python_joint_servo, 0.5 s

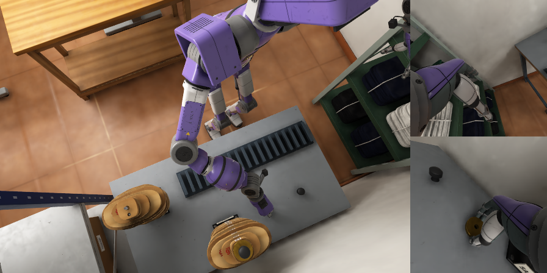R joints 56 44 -65 82 27 -41 48, 536 -232 15, 1 0 -100, 100 8 1, 50, tips 15 13 124, 24 78 126, 6 77 125, -10 40 66. L joints 91 109 -74 125 81 -50 22, 366 428 322, 0 0 -100, -100 0 0, 96, tips 15 12 123, 21 -106 124, 4 -106 125, -13 -107 122. Torso joints 479. Base. Camera 382 -423 1187, -20 13 -97, 55 83 0
right.servo_j([0.983, 0.766, -1.132, 1.427, 0.468, -0.717, 0.830])
right.gripper.move(0.050)
right.move_thumb(0.015, 0.013, 0.124)
right.move_index(0.024, 0.078, 0.126)
right.move_middle(0.006, 0.077, 0.125)
right.move_ring(-0.010, 0.040, 0.066)
left.servo_j([1.591, 1.906, -1.294, 2.181, 1.416, -0.871, 0.377])
left.gripper.move(0.096)
left.move_thumb(0.015, 0.012, 0.123)
left.move_index(0.021, -0.106, 0.124)
left.move_middle(0.004, -0.106, 0.125)
left.move_ring(-0.013, -0.107, 0.122)
torso.move(0.479)
base.move(0.000, 0.000, 0.000)

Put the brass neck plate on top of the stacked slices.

right.servo_j([0.987, 0.856, -1.097, 1.622, 0.496, -0.844, 0.864])
right.gripper.move(0.032)
right.move_thumb(0.019, 0.057, 0.111)
right.move_index(0.022, 0.055, 0.121)
right.move_middle(0.006, 0.055, 0.118)
right.move_ring(-0.010, 0.041, 0.060)
left.servo_j([1.591, 1.908, -1.294, 2.182, 1.417, -0.870, 0.376])
